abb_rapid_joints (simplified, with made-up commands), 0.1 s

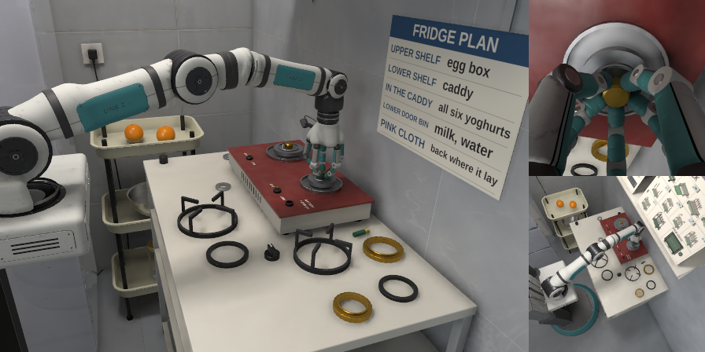R joints -15 70 34 0 76 54, 784 189 115, 0 0 -100, 77 -63 0, 22, tips 0 -20 147, 19 -6 147, 11 14 147, -11 14 147, -18 -6 146. Torso joints 697. Base. Camera 239 -820 626, 31 85 -42, 94 -33 2
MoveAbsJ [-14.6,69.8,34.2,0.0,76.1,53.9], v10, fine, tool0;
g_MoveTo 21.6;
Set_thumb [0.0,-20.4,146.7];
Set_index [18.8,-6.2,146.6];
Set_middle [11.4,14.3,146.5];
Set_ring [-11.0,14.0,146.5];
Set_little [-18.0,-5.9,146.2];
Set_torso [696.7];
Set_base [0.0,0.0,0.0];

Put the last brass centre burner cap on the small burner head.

MoveAbsJ [-14.5,70.0,34.3,0.0,75.7,53.9], v30, fine, tool0;
g_MoveTo 6.8;
Set_thumb [0.0,-9.5,141.0];
Set_index [3.0,-1.8,137.9];
Set_middle [3.1,1.3,138.5];
Set_ring [-2.5,1.4,138.5];
Set_little [-4.1,-1.5,138.4];
Set_base [0.0,0.1,0.0];
